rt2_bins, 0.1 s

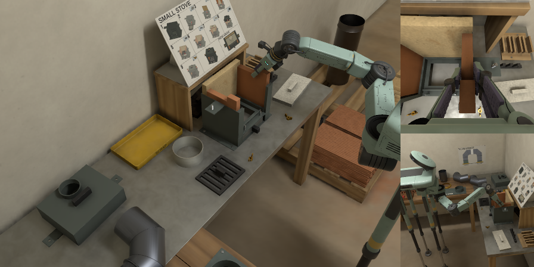R 828 -182 241, 56 -1 -83, 0 -100 1, 25. Base. Camera 81 1020 1266, 48 -52 -71, -76 -65 -4

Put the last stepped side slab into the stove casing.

0 128 128 127 128 128 128 221 128 128 128
